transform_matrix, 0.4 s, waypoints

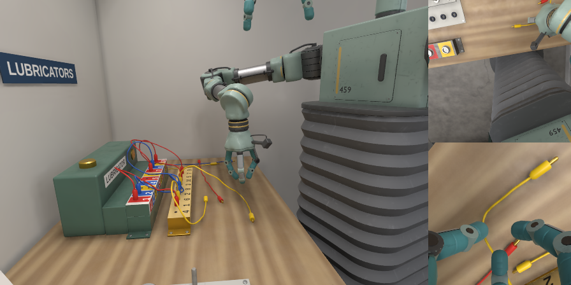R 350 -187 101, -7 0 -100, 100 -2 -7, 28, tips 0 -22 147, 19 11 147, -19 11 147. L 383 -22 519, 0 0 -100, 0 -100 0, 142, tips 0 82 147, 71 -41 147, -71 -41 147. Base. Camera 713 440 384, -39 -89 -23, -91 40 -3
right matrix: 0.024 0.997 -0.072 0.350 1.000 -0.024 0.002 -0.187 0.000 -0.072 -0.997 0.101; gripper: 0.028; thumb: 0.000 -0.022 0.147; index: 0.019 0.011 0.147; middle: -0.019 0.011 0.147
left matrix: 1.000 0.000 -0.003 0.383 0.000 -1.000 0.001 -0.022 -0.003 -0.001 -1.000 0.519; gripper: 0.142; thumb: 0.000 0.082 0.147; index: 0.071 -0.041 0.147; middle: -0.071 -0.041 0.147
base: 0.000 0.000 0.000

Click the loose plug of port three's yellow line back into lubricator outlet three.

right matrix: 0.473 0.879 -0.065 0.348 0.881 -0.471 0.039 -0.182 0.003 -0.076 -0.997 0.095; thumb: 0.000 -0.021 0.146
left matrix: 1.000 0.000 -0.003 0.383 0.000 -1.000 0.000 -0.022 -0.003 0.000 -1.000 0.518
